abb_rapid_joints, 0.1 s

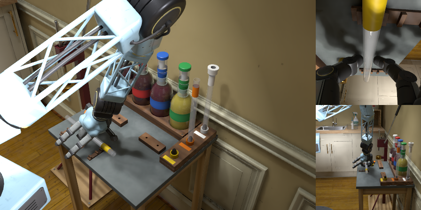R joints 32 61 34 125 -50 -2 -130, 580 124 27, 12 49 -87, -97 24 0, 19, tips 0 -22 176, 30 124 157, 0 20 178, -30 124 157. Torso joints 557. Camera -108 -548 935, 68 37 -63, 49 -87 1
MoveAbsJ [31.8,60.6,33.6,124.9,-49.6,-1.7,-130.3], vmax, fine, tool0;
g_MoveTo 19.0;
Set_thumb [0.0,-22.4,175.9];
Set_index [30.3,124.3,156.6];
Set_middle [0.0,19.9,178.1];
Set_ring [-30.3,124.4,157.0];
Set_torso [556.7];

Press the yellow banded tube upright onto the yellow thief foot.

MoveAbsJ [31.4,59.5,33.5,125.4,-49.2,-1.9,-129.8], vmax, fine, tool0;
g_MoveTo 3.2;
Set_thumb [0.0,-16.5,173.4];
Set_index [30.3,123.4,157.6];
Set_middle [0.0,10.4,174.2];
Set_ring [-30.3,122.9,158.5];
